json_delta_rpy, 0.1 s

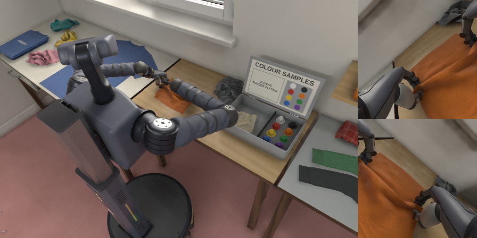R 519 15 14, 1 2 -100, 100 2 1, 9, tips 16 39 121, 23 64 124, 6 63 123, -10 40 61, -21 40 55. L 530 221 13, 1 -3 -100, -99 11 -1, 10, tips 16 -39 121, 23 -64 124, 6 -63 123, -10 -40 60, -21 -40 54. Base. Camera -259 -649 1006, 47 47 -75, 61 -79 -11

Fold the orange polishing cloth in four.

{"right": {"grip": 0.21, "thumb": {"thumb_x": -0.6, "thumb_y": -6.2, "thumb_z": 1.1}, "index": {"index_x": 1.0, "index_y": 1.9, "index_z": 0.6}, "middle": {"middle_x": 0.0, "middle_y": 2.2, "middle_z": 1.5}, "ring": {"ring_x": 1.0, "ring_y": 0.0, "ring_z": 1.4}, "little": {"little_x": -1.0, "little_y": 0.0, "little_z": 1.4}}, "left": {"grip": 0.22, "thumb": {"thumb_x": -0.3, "thumb_y": 4.2, "thumb_z": 1.2}, "index": {"index_x": 0.1, "index_y": -1.5, "index_z": 1.3}, "middle": {"middle_x": -0.1, "middle_y": -1.3, "middle_z": 1.4}, "ring": {"ring_x": 1.0, "ring_y": 0.1, "ring_z": 2.4}, "little": {"little_x": -0.4, "little_y": 0.1, "little_z": 2.1}}}
